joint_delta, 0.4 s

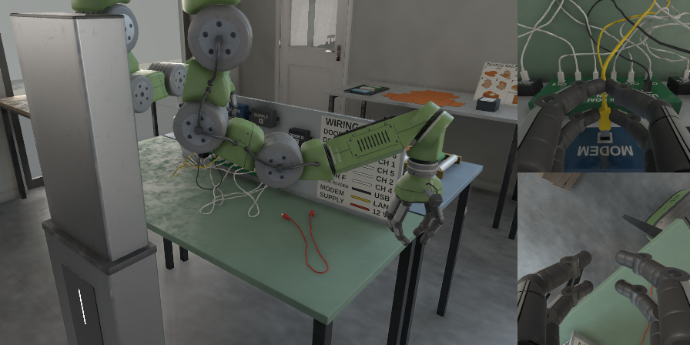R joints 49 -15 66 59 56 -142 -129, 353 -503 186, 0 0 -100, -72 70 0, 24, tips 19 -20 147, 18 20 147, -18 20 147, -18 -20 147. L joints 14 16 66 28 54 -139 -53, 589 321 270, 2 0 -100, 3 100 0, 0, tips 17 6 147, 18 -5 145, -18 -10 145, -18 13 145. Torso joints 820. Base. Camera -490 -784 665, 70 61 -37, 65 -76 0

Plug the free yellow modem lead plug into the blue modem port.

R500500499500500500500501t500501500i500501500m500500500r500500500 L497521481497491509490500t501465474i500542465m500544466r500457469 B500500500
